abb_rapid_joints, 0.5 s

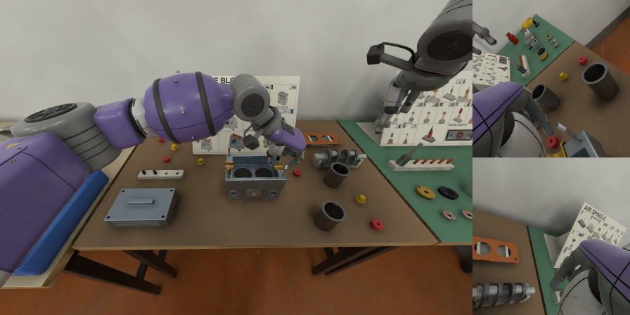R joints 150 66 -108 111 66 -93 76, 521 -359 1054, -4 -10 -99, 80 -60 3, 34, tips 15 12 125, 15 80 125, 6 44 74, -10 40 66. L joints 112 16 -82 95 84 -58 -14, 482 -128 943, 13 -1 -99, -2 100 -2, 23, tips 15 -21 124, 15 -73 126, 7 -44 66, -10 -42 59. Torso joints 383. Base. Head 0 45. Camera 182 0 1265, 71 0 -71, 0 -100 0
T_ROB_R: MoveAbsJ [150.1,65.9,-107.9,111.2,65.5,-93.3,76.4], vmax, fine, tool0;
T_ROB_R: g_MoveTo 34.4;
T_ROB_R: Set_thumb [15.1,12.3,124.6];
T_ROB_R: Set_index [15.4,79.7,125.4];
T_ROB_R: Set_middle [6.1,43.7,74.2];
T_ROB_R: Set_ring [-9.8,39.9,66.0];
T_ROB_L: MoveAbsJ [112.5,16.4,-82.3,94.9,84.4,-57.6,-13.9], vmax, fine, tool0;
T_ROB_L: g_MoveTo 23.1;
T_ROB_L: Set_thumb [14.9,-20.5,124.4];
T_ROB_L: Set_index [15.5,-73.3,125.6];
T_ROB_L: Set_middle [6.8,-43.9,66.0];
T_ROB_L: Set_ring [-10.1,-41.9,58.6];
Set_torso [383.2];
Set_base [0.0,0.0,0.0];
Set_head [0.0,45.0];

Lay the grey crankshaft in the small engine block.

T_ROB_R: MoveAbsJ [140.8,66.0,-114.0,102.8,58.7,-69.3,55.8], vmax, fine, tool0;
T_ROB_R: g_MoveTo 29.4;
T_ROB_R: Set_thumb [14.9,16.2,124.7];
T_ROB_R: Set_index [15.4,77.7,125.4];
T_ROB_R: Set_middle [6.1,43.7,74.8];
T_ROB_R: Set_ring [-9.8,40.9,66.0];
T_ROB_L: MoveAbsJ [115.5,29.0,-78.0,102.1,90.7,-62.2,-13.4], vmax, fine, tool0;
T_ROB_L: g_MoveTo 24.0;
T_ROB_L: Set_thumb [15.0,-19.2,124.4];
T_ROB_L: Set_index [15.4,-73.4,125.6];
T_ROB_L: Set_middle [6.1,-43.7,73.7];
T_ROB_L: Set_ring [-10.1,-40.0,65.7];
Set_head [0.0,44.9];
